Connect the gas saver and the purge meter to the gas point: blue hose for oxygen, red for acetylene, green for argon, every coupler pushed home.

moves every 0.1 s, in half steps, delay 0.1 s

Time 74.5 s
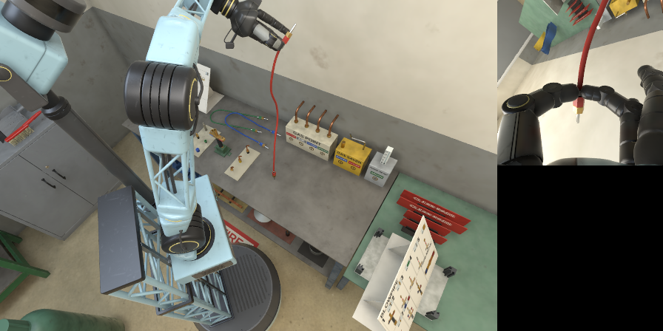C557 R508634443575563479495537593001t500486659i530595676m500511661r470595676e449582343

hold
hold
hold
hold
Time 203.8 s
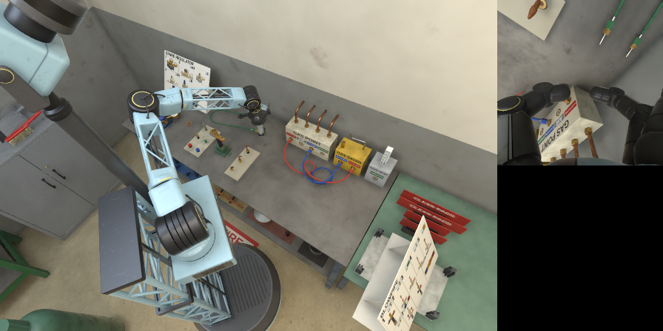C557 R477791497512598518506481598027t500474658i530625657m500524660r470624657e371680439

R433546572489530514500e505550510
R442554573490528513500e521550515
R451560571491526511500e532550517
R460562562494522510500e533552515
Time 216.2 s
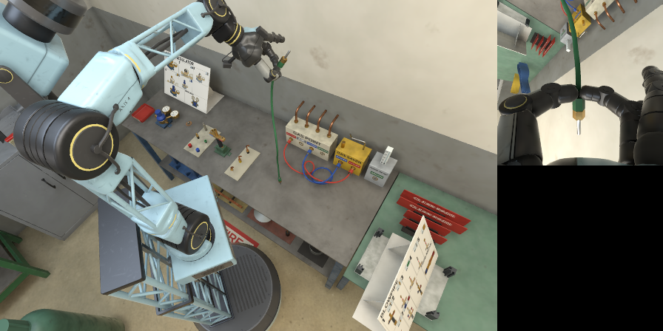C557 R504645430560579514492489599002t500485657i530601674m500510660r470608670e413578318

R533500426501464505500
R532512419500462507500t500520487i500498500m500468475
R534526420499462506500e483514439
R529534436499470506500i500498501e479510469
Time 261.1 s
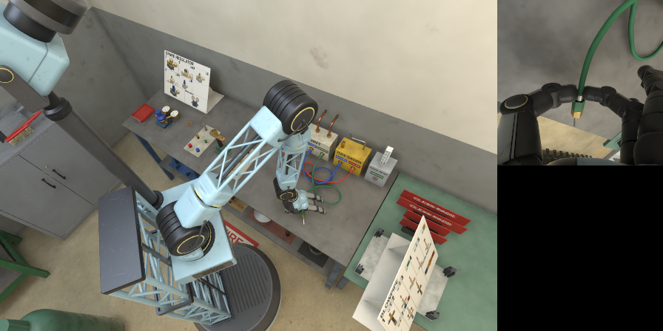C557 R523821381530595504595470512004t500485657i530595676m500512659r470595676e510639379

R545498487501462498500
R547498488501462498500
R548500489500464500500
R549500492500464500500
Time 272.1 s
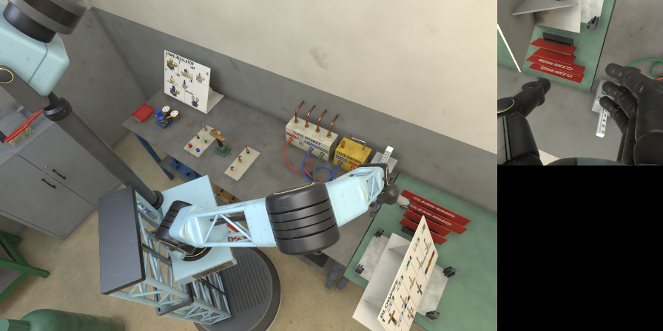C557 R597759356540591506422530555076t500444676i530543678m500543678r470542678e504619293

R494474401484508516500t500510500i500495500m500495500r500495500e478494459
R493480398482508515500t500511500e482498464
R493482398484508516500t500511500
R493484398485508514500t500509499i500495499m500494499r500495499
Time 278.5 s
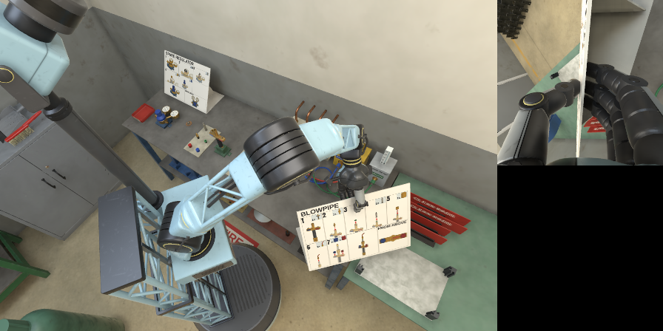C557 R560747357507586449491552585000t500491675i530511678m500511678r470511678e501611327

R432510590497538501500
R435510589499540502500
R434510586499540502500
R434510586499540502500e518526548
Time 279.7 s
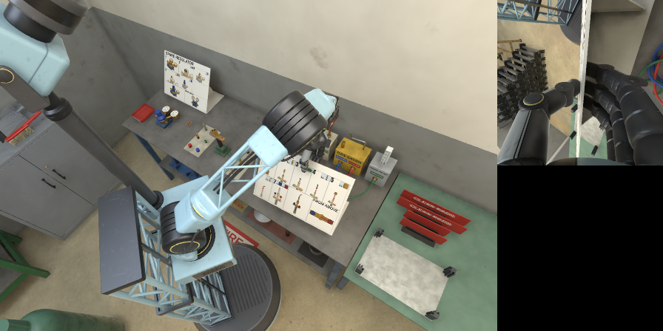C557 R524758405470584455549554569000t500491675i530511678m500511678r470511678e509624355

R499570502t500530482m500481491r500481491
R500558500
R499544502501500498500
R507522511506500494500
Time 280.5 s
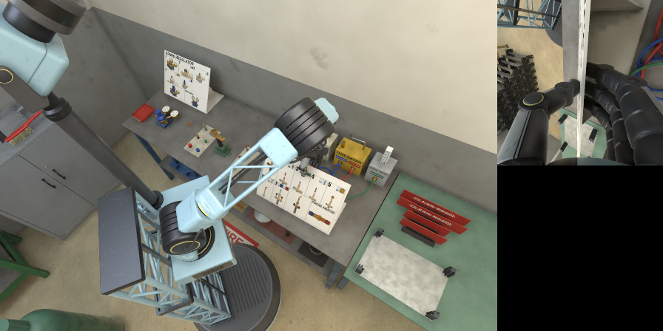C557 R526775411474589464553545572000t500491675i530510677m500510677r470511678e515633358

R533498546528500480500e491476476
R536496549526500480500
R537496548521500485500
R530498544516500489500
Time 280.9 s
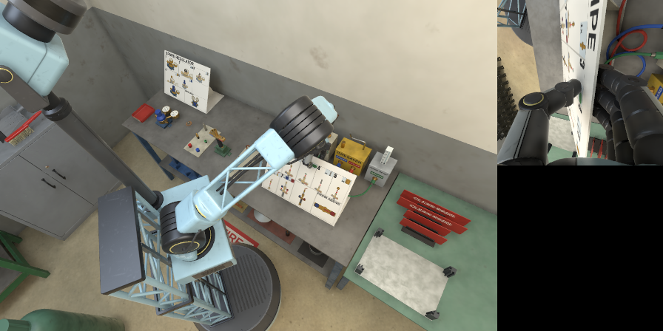C557 R534775421487597482558522578000t500491674i530510678m500511678r470511678e513628354

R523504535511500493500
R512510519513500489500
R499516506518500485500t500530482i500482492r500481491
R489520496521500485500
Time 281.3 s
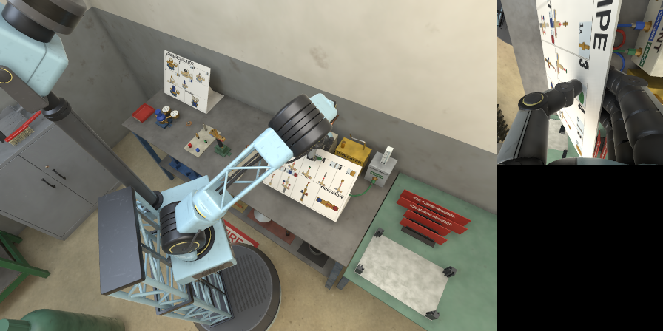C557 R539773428495600492559509580000t500492673i530511678m500512678r470513678e510625354

R486520492519500488500
R491518495512500491500
hold
R501514503504500498500
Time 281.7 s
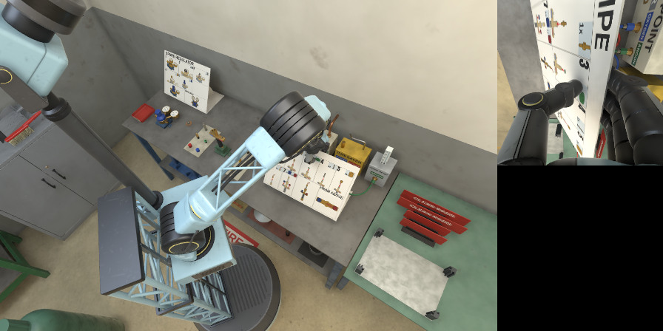C557 R536774426502600502559498580000t500492673i530512678m500512678r470513679e507621351

hold
hold
R503510511
R505508522503502499500
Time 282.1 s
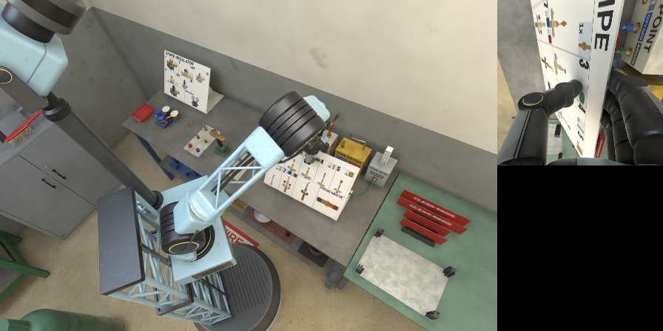C557 R536774427502600502559497580000t500492673i530512678m500512678r470513679e507621352

R505508531503504499500
R501506533501504498500
R498506531501504498500
R497506528
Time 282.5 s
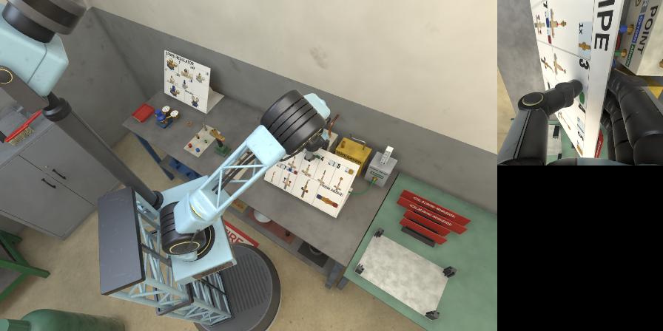C557 R537774432502600502561498579000t500492673i530512678m500512678r470513679e508622355

R497508521504502498500
hold
hold
hold
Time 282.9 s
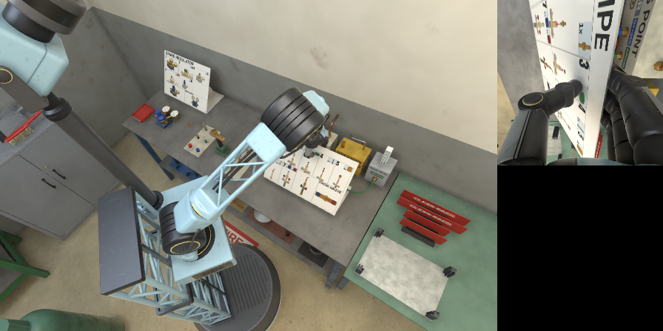C557 R537774434502600502562498579000t500492673i530512678m500512678r470513679e508623357

R503508511e504506500
R505508515
R507508516
hold
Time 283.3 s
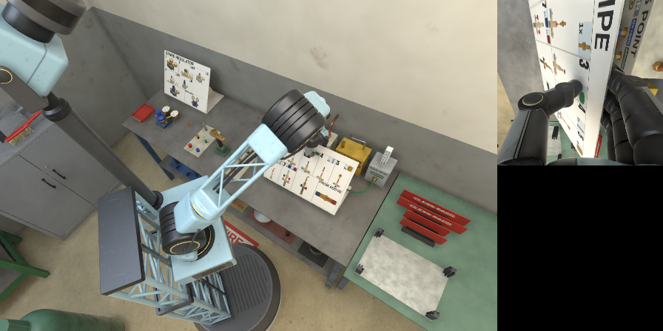C557 R538774435501600501562498579000t500492673i530512678m500512678r470513679e509624356

R498510503501500498500
R491512495500500500500
R486512489499500502500
R480514483496500502500
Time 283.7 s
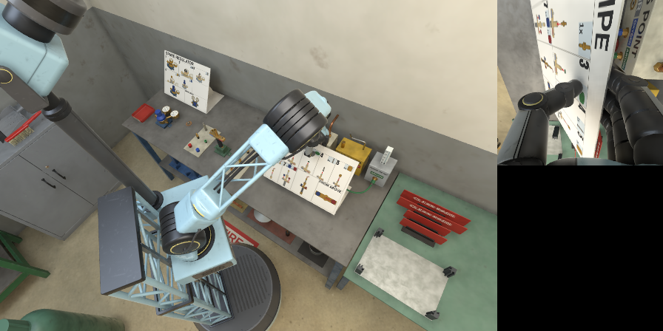C557 R537774434500600499562501579000t500492673i530512678m500512678r470513679e509625356

R480512483493500503500
R484512488494502506500t500523488i500486494m500485494r500485494
R490508494t500508496i500495498m500495498r500495498
R493508496499500502500t500499500i500501500m500501500r500501500
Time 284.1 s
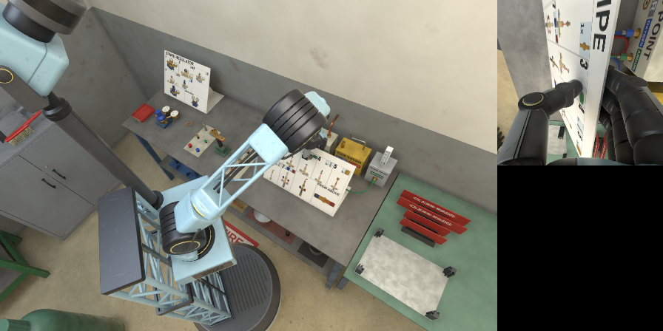C557 R534775431496600496562506578000t500492673i530512678m500512678r470513678e509625356

hold
Rt500499501
Rt500499500i500500499m500500499r500501500
Rt500497500i500503500m500503500r500503500
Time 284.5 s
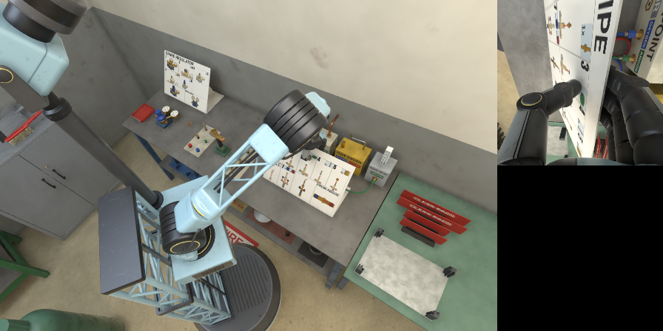C557 R533776431496600496562506578000t500490673i530514679m500514679r470514679e509625356

Rt500491501i500507500m500507500r500506500
R500502500t500485502i500509500m500509500r500508500
Rt500484502m500506500
Rt500487501i500503500
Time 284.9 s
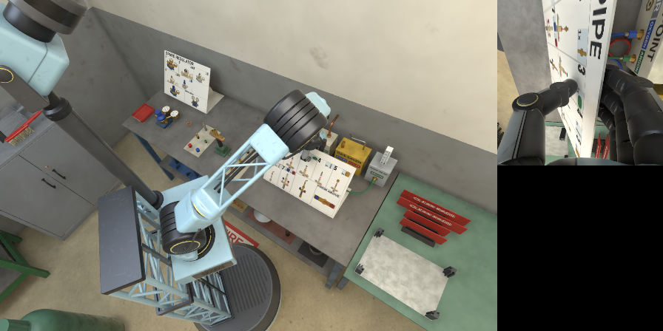C557 R533776431496600495562506578019t500479675i530521678m500521678r470521679e509625357

Rt500491501r500501500
Rt500495500r500500499
Rt500499500
Rt500504500
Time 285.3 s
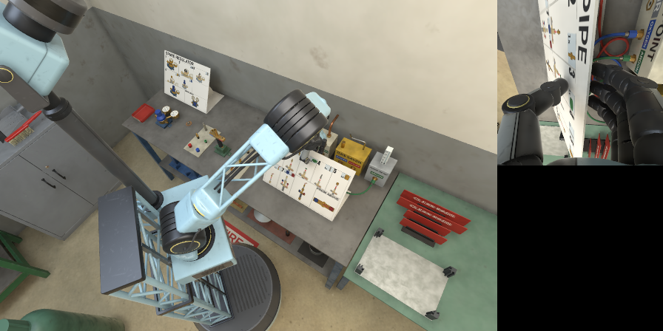C557 R533776431496600495562506578031t500469676i530522678m500522678r470523679e509625357

Rt500507500
Rt500507500
Rt500507499
Rt500506499
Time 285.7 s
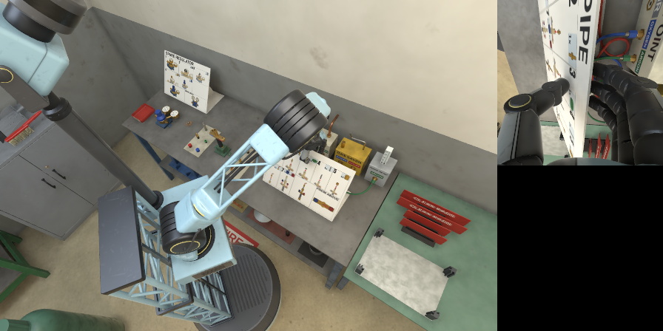C557 R533776431496600495562506578027t500472677i530522678m500522678r470523678e509625356

Rt500505499
Rt500505499
hold
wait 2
Rt500501500i500501500
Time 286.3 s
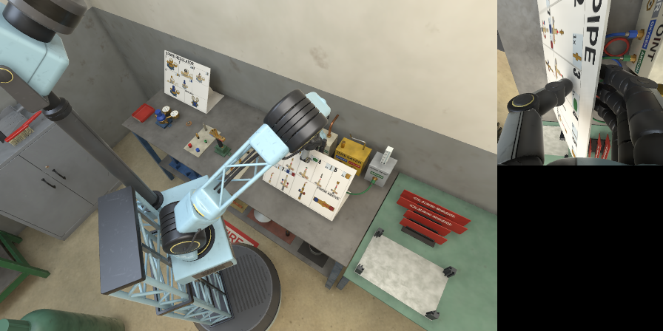C557 R533776431496600495562506578022t500477676i530522678m500522678r470523678e509625356

Rt500497500i500504500m500504500r500504501
Rt500492500i500508500m500508500r500507501
Rt500487500i500510500m500510500r500510500
Rt500484499i500511500m500511500r500511500
Rt500482499i500511500m500511500r500512500
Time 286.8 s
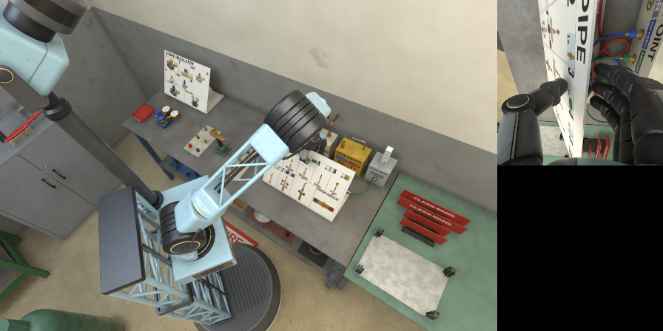C557 R533776431496600495562506578045t500465676i530533678m500533679r470532678e509625357

Rt500490500i500509500m500509500r500509500
Rt500496500
Rt500501501
hold
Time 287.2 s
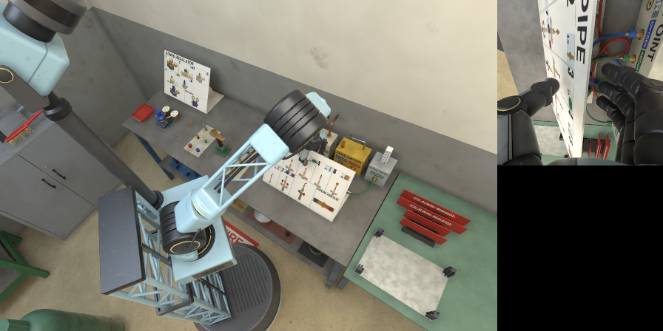C557 R533776431496600495562506578062t500456676i530541678m500541679r470541678e509625357

Rt500501500
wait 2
R500500493t500503500i500497500m500496500r500496500
R499498486t500507500i500493500m500493500r500493500
R499498483t500510500i500490500m500490500r500490500
R498498487t500512500i500489500m500489500r500489500
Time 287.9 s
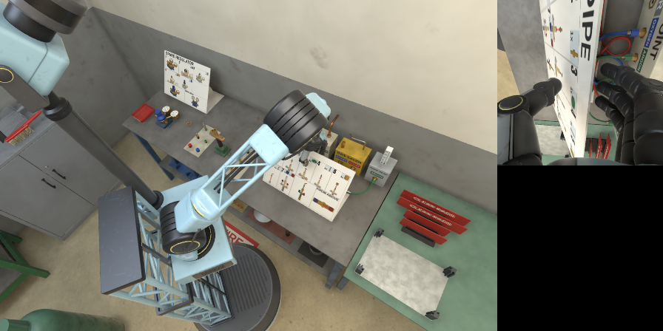C557 R533776429496600495562506578050t500462676i530535678m500535679r470535678e509624355

R500500493t500511500i500494500m500494500r500494500
Rt500505500i500494500m500494500r500494500
Rt500503499i500498499m500497499r500497499
Rt500509497i500494498m500493498r500493498
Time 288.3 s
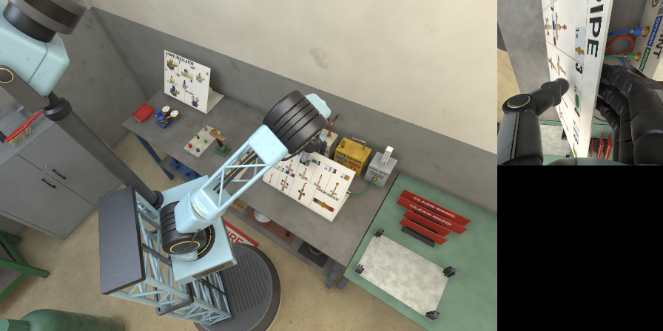C557 R533776428496600495562506578033t500470676i530527678m500527678r470527678e509624355

Rt500503500i500497500m500497500r500497500
Rt500503501i500497501m500496501r500496501
Rt500502502i500497501m500497501r500497501
Rt500504501i500495500m500495500r500495500
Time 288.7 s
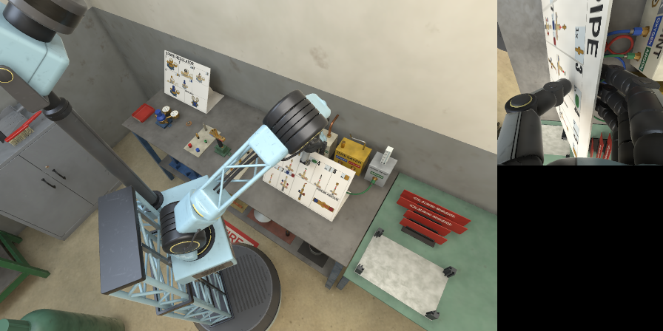C557 R533776428496600495562506578025t500475676i530524678m500523678r470523678e509624355

Rt500505500i500495500m500494500r500494500
Rt500506500i500495500m500494500r500495500
Rt500506500i500495500m500494500r500495500
Rt500501500i500495500m500494500r500494500
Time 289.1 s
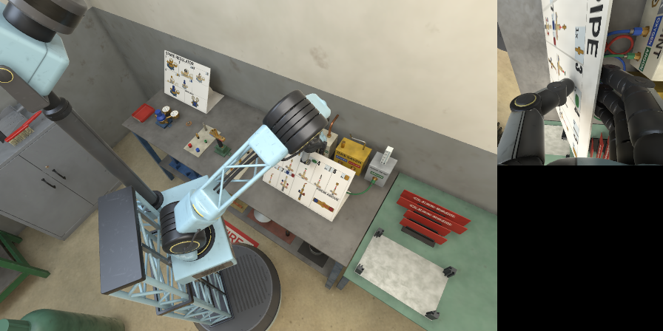C557 R533776428496600495562506578012t500480676i530518678m500515678r470516678e509624355

Ri500495500m500494500r500494500
Ri500495500m500494500r500494500
Ri500495500m500495500r500494500
Ri500495500
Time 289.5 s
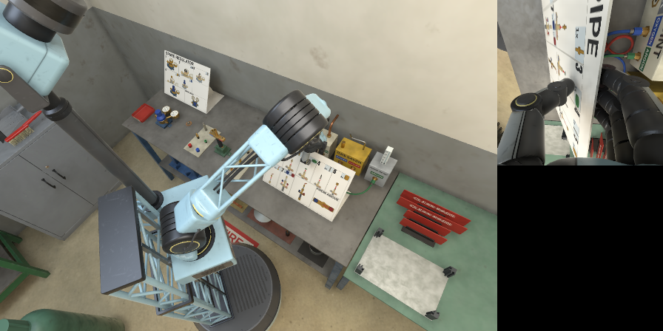C557 R533776428496600495562506578006t500479676i530512678m500509679r470509679e509624355

Rt500504498i500499499m500498499r500498499
R502500501t500516494i500494497m500493497r500493497
R503498507501500498500t500527487i500488494m500487493r500488493
R504498512504498498500t500533482i500484493m500482491r500483491
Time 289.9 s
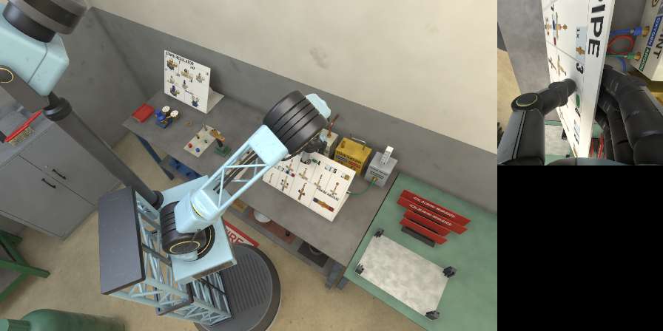C557 R533776428496600496562506578000t500484675i530507676m500506678r470506678e509624355

R507498520506498494500i500486493r500483491
R509496524509500493500i500485493m500481491r500482491
R508496526509500493500
R506498525508498495500
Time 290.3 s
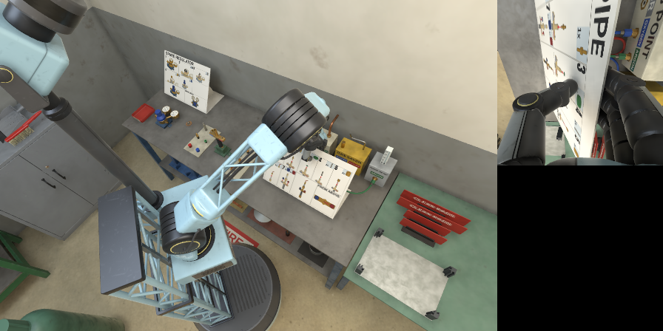C557 R535775432500600500561500579000t500485674i530507677m500506678r470506677e508623356

R504498521506498494500m500481490
R502500515505500496500
hold
R499502502501500498500
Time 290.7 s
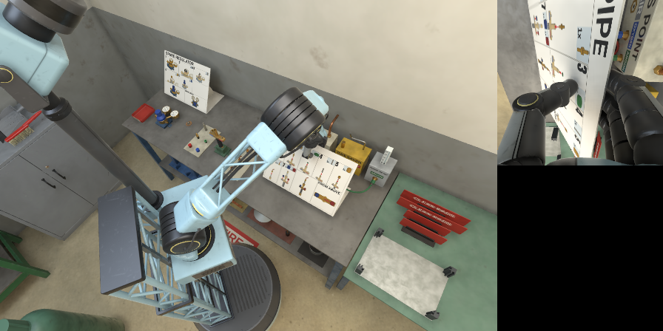C557 R536775435501600502561498579000t500485674i530507677m500506678r470507678e508623357

R498504496499500502500
R494504494496498502500
R495504492495498504500
R494504494495500504500
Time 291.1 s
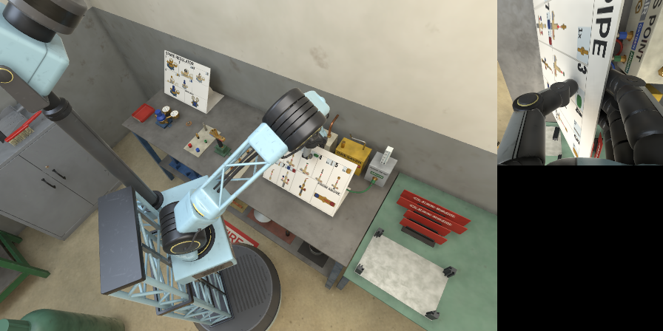C557 R535775434499600499560502580000t500485674i530507677m500506678r470506678e509624357

hold
Rt500529484i500484492
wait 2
R498502496t500515494i500492497m500490496r500491496
R494502494t500501500i500500501m500499500r500499500
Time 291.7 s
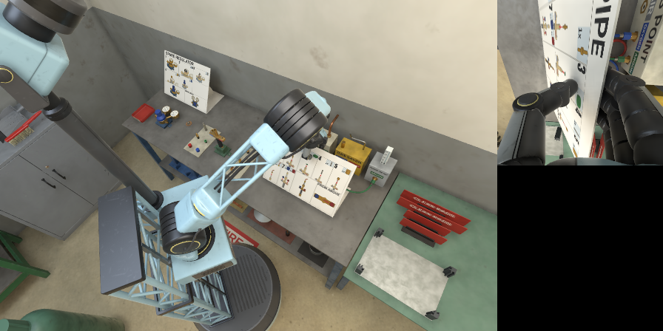C557 R535776433497600497560504580000t500485674i530507677m500506678r470506677e509625357

R494502494t500499500i500501500m500501500r500501500e501500494
R498502496t500501499i500499499m500499499r500499499
Rt500501499i500500499m500499499r500500499
Rm500500499
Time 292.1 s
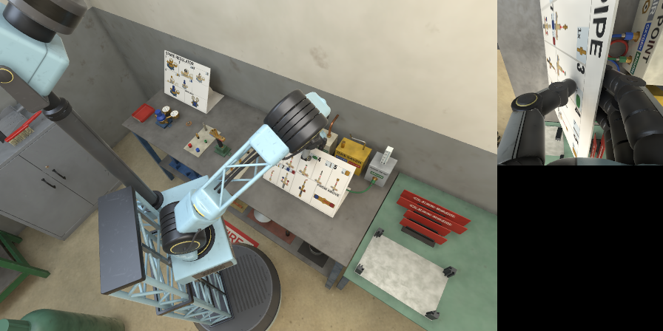C557 R534776432497600497560504580002t500482675i530508677m500507678r470507678e509625356

Rt500498500i500504500m500504500r500504500
Rt500492500i500512500m500512500r500512500
Rt500486500i500515501m500518500r500517500
Rt500482500i500515501m500517500r500517500
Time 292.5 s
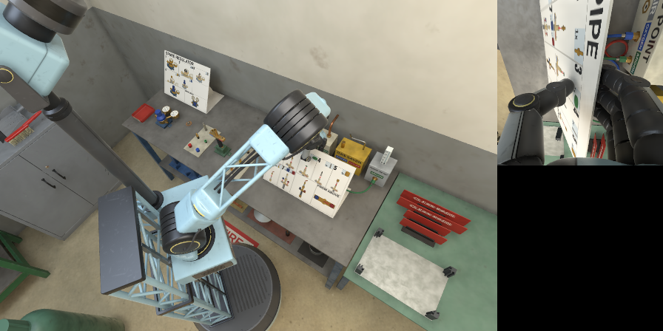C557 R534776432497600497560504580014t500477675i530515677m500514678r470514677e509625356

R498500499t500480500i500513501m500514501r500514501
Rt500480500i500512501m500512501r500512501
Rt500489500i500512500m500511500r500512500
Rt500496500i500510500m500509500r500509500
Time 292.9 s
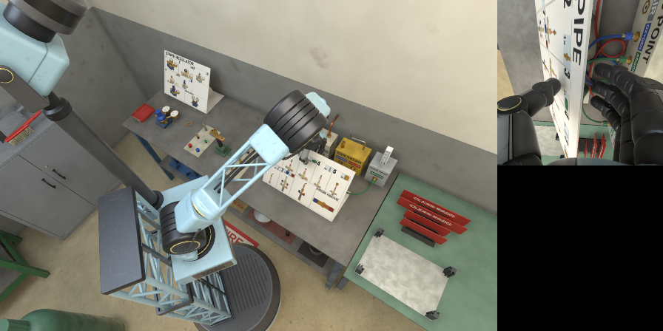C557 R534776432498600497560504580057t500453675i530533678m500534678r470534678e509625356

Rt500502501
Rt500503501
Rt500504500
Rr500501500
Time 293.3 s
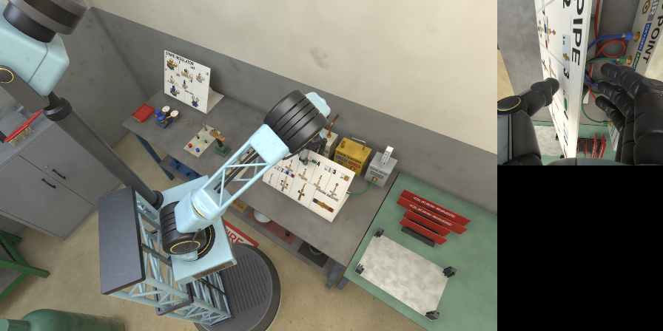C557 R534776432497600497560504580059t500456676i530539678m500539678r470539678e509625356

Rt500503500
hold
R499500497i500498500m500498500r500498500
R498500487498502499500t500504500i500495500m500495500r500495500
R496500476497504501500t500507500i500493500m500493500r500494500
R494498475t500509500i500491500m500491500r500492500
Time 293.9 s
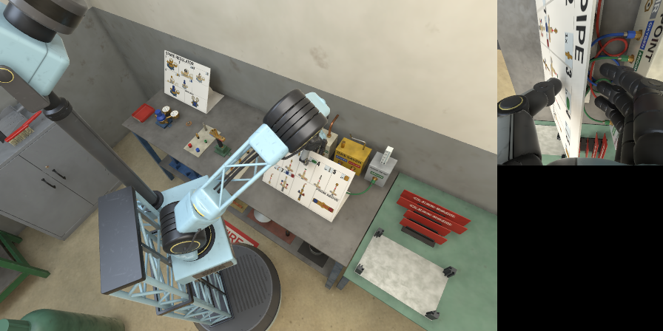C557 R533776430498600496561504579053t500460676i530536678m500536678r470536678e509624356

R496498479499502502500t500511500i500495500m500495500r500495500
Rt500505500i500495500m500495500r500495500
R500500496t500505500i500495500m500495500r500495500
Rt500505500i500495500m500495500r500495500
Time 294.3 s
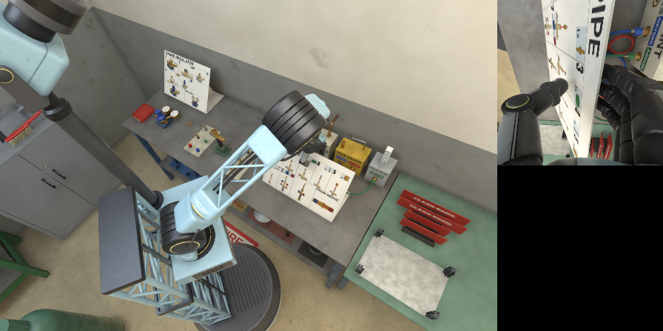C557 R533776427497600496562505578036t500469676i530529678m500529678r470529678e508623354

Rt500505500i500495500m500495500r500495500
Rt500505500i500495500m500495500r500495500
Rt500505500i500495500m500495500r500495500
Rt500505500i500495500m500495500r500495500
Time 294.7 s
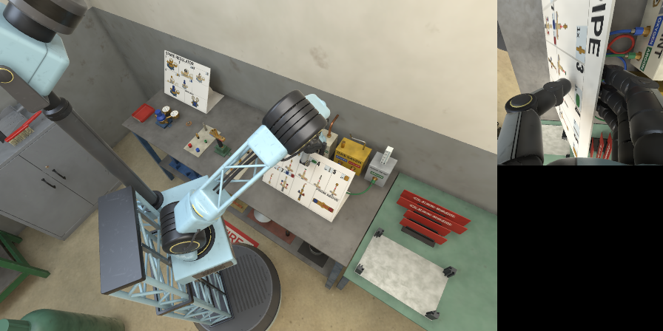C557 R533776427497600496562505578023t500475676i530522678m500522678r470522678e509623354

Rt500505500i500495500m500495500r500495500
Rt500505500i500495500m500495500r500495500
Rt500505500i500495500m500495500r500495500
Rt500505500i500495500m500495500r500495500
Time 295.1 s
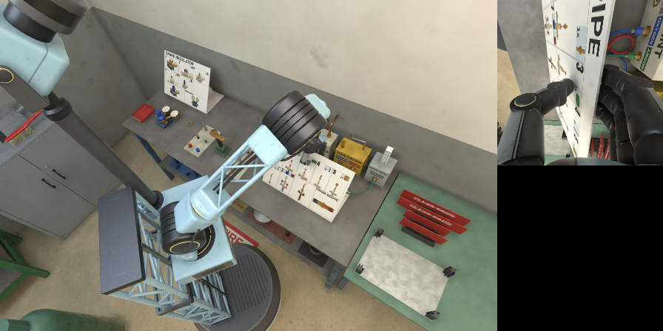C557 R533776427497600496562505578013t500480676i530517678m500516678r470517678e509623354

Rt500499500i500495500m500495500r500495500
Rt500499500i500495500m500494500r500495500
Ri500495500m500494500r500495500
Ri500495500r500495500
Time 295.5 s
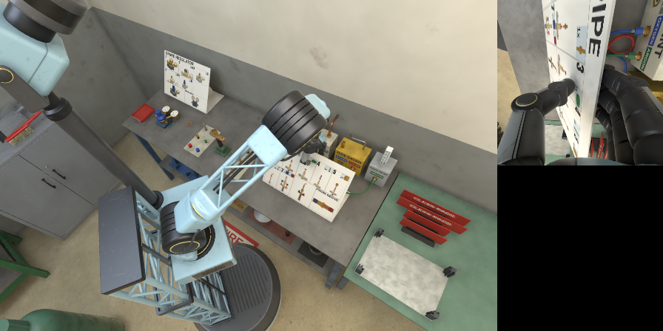C557 R533776427497600496562506578006t500480676i530510678m500509678r470511678e509623354

Rt500504498i500499499m500498499r500499499
Rt500515494i500495497m500494497r500495497
Rt500526487i500489494m500488494r500489494
Rt500532482i500484492m500483491r500485492
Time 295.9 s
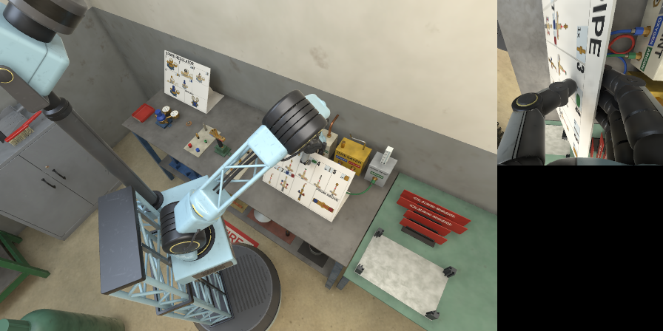C557 R533776427497600496562506578000t500484675i530508677m500507678r470508677e509623354

R514498499504500498500t500530483r500485493
R532496498508498495500t500529484i500483492m500482491r500484493
R541496501510498492500
R539498509510498492500
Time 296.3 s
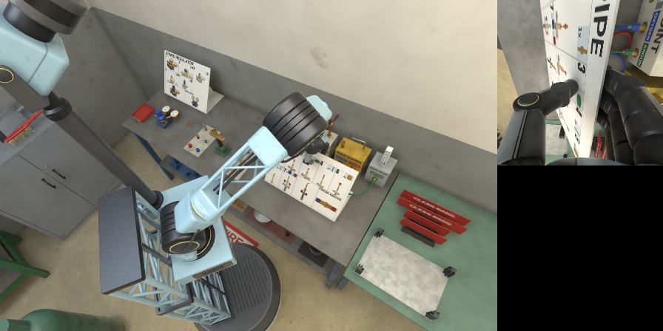C557 R537776426498600498561502579000t500486674i530507677m500507677r470507677e509623353

R525498524i500484492r500484492
R512498535505500496500
R501500538
R494500534504500498500e499506513
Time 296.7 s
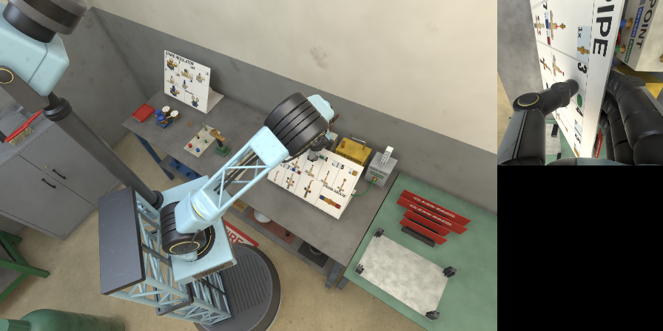C557 R541775431501600502561498579000t500486674i530507677m500507678r470508677e510624354

R494502522e501504505
hold
hold
hold
R492504502t500524488i500486493m500485492r500487493
